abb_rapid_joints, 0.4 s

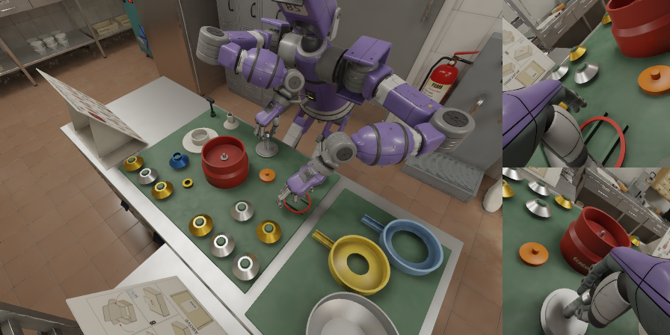R joints 139 8 -103 135 75 -101 146, 352 11 946, 1 0 -100, 94 -35 1, 13, tips 15 33 124, 24 61 125, 6 61 125, -10 40 64. L joints 110 76 -86 123 68 -53 28, 485 238 912, 1 -1 -100, -91 42 -1, 96, tips 15 12 123, 23 -106 124, 6 -106 125, -10 -40 66. Torso joints 378. Base. Camera 892 434 1585, -46 -44 -77, -66 75 -4
T_ROB_R: MoveAbsJ [139.0,8.2,-102.6,135.1,75.3,-101.2,145.7], vmax, fine, tool0;
T_ROB_R: g_MoveTo 12.8;
T_ROB_R: Set_thumb [15.3,33.3,123.8];
T_ROB_R: Set_index [23.7,60.8,124.9];
T_ROB_R: Set_middle [6.3,61.4,124.8];
T_ROB_R: Set_ring [-9.7,40.2,64.1];
T_ROB_L: MoveAbsJ [110.5,75.8,-85.8,123.1,68.3,-52.5,28.3], vmax, fine, tool0;
T_ROB_L: g_MoveTo 96.0;
T_ROB_L: Set_thumb [15.1,12.3,123.0];
T_ROB_L: Set_index [23.2,-105.6,124.3];
T_ROB_L: Set_middle [5.9,-106.2,125.3];
T_ROB_L: Set_ring [-10.1,-40.1,66.0];
Set_torso [377.5];
Set_base [0.0,0.0,0.0];

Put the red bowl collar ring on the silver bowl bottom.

T_ROB_R: MoveAbsJ [144.1,15.1,-95.5,133.8,79.9,-100.4,132.1], vmax, fine, tool0;
T_ROB_R: g_MoveTo 0.0;
T_ROB_R: Set_thumb [16.3,46.7,119.6];
T_ROB_R: Set_index [22.7,53.8,122.9];
T_ROB_R: Set_middle [6.3,55.4,122.8];
T_ROB_R: Set_ring [-9.7,40.3,59.6];
T_ROB_L: MoveAbsJ [110.5,75.8,-85.8,123.1,68.3,-52.6,28.4], vmax, fine, tool0;
T_ROB_L: Set_thumb [15.1,12.0,123.1];
T_ROB_L: Set_index [23.1,-105.7,124.2];
T_ROB_L: Set_middle [6.0,-106.2,125.3];
T_ROB_L: Set_ring [-10.1,-40.1,65.9];
Set_base [-0.1,0.0,0.0];
